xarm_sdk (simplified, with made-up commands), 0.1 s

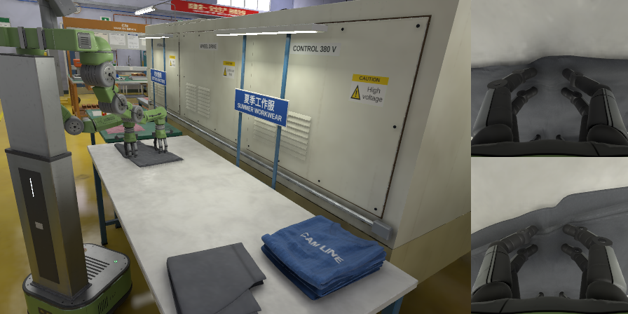R 619 -144 18, 0 0 -100, -57 -82 0, 39, tips 18 -26 147, 18 29 146, -18 28 146, -18 -29 146. L 455 -33 18, 0 0 -100, 57 82 0, 39, tips 18 27 146, 18 -28 147, -18 -28 146, -18 29 146. Base. Camera -1008 -1270 667, 89 32 -33, 36 -93 5
right.set_servo_cartesian([618.6, -144.4, 18.4, 179.9, -0.1, -34.7])
right.set_gripper_position(263)
right.move_thumb(18.1, -26.1, 146.5)
right.move_index(18.4, 28.9, 146.4)
right.move_middle(-18.4, 28.0, 146.4)
right.move_ring(-18.4, -28.9, 146.4)
left.set_servo_cartesian([455.2, -32.9, 18.4, 179.9, 0.3, 145.3])
left.set_gripper_position(264)
left.move_thumb(18.3, 27.4, 146.5)
left.move_index(18.4, -27.7, 146.5)
left.move_middle(-18.4, -28.2, 146.3)
left.move_ring(-18.4, 29.0, 146.2)
base.move(0.0, 0.0, 0.0)

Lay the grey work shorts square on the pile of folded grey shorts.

right.set_servo_cartesian([617.5, -144.7, 15.6, 179.8, 0.0, -34.7])
right.set_gripper_position(205)
right.move_thumb(18.1, -21.1, 146.5)
right.move_index(18.4, 23.9, 146.4)
right.move_middle(-18.4, 23.0, 146.4)
right.move_ring(-18.4, -24.9, 146.4)
left.set_servo_cartesian([455.2, -32.9, 17.1, 179.9, 0.2, 145.3])
left.set_gripper_position(206)
left.move_thumb(18.3, 22.4, 146.5)
left.move_index(18.4, -22.7, 146.5)
left.move_middle(-18.4, -25.0, 146.3)
left.move_ring(-18.4, 25.0, 146.2)
base.move(0.2, 0.0, 0.0)
